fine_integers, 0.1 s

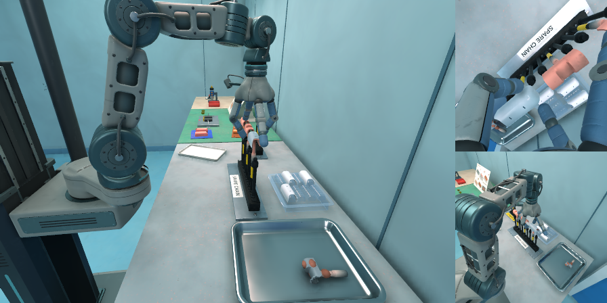R 531 6 232, 0 0 -100, 100 -1 0, 38, tips 0 -28 158, 121 0 141, 0 29 158, -122 0 140. Base. Camera 381 -592 435, 11 91 -40, 99 -12 0
53149,569,23236,-22362,-22050,-29,3787,0,-2836,15786,12136,0,14061,0,2851,15802,-12234,0,13970,0,0,0

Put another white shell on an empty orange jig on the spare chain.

53148,567,23236,-22362,-22050,-29,3804,0,-2881,15794,12398,0,13805,0,2866,15798,-12409,0,13826,0,0,-1
